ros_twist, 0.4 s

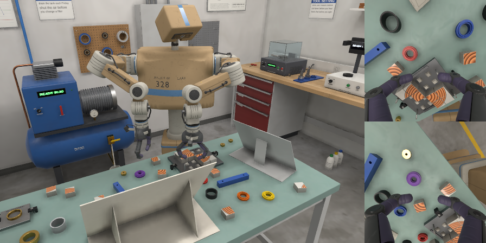R 372 -133 96, 0 0 -100, -96 26 1, 47, tips 0 -32 131, 0 32 131. L 415 91 97, -1 0 -100, -9 -100 0, 47, tips 0 32 130, 0 -32 131. Base. Camera 1393 86 728, -91 -3 -41, -3 100 -1

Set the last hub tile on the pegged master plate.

right_twist: {linear: {x: 0.000, y: -0.001, z: 0.000}, angular: {x: 0.00, y: 0.00, z: 0.00}}
right_gripper: {position: 0.047}
right_thumb: {thumb_x: 0.000, thumb_y: 0.000, thumb_z: 0.000}
right_index: {index_x: 0.000, index_y: 0.000, index_z: 0.000}
left_twist: {linear: {x: 0.066, y: 0.008, z: 0.000}, angular: {x: -0.01, y: 0.00, z: 0.47}}
left_gripper: {position: 0.047}
left_thumb: {thumb_x: 0.000, thumb_y: 0.000, thumb_z: 0.000}
left_index: {index_x: 0.000, index_y: 0.000, index_z: 0.000}
cmd_vel: {linear: {x: 0.000, y: 0.000}, angular: {z: 0.000}}
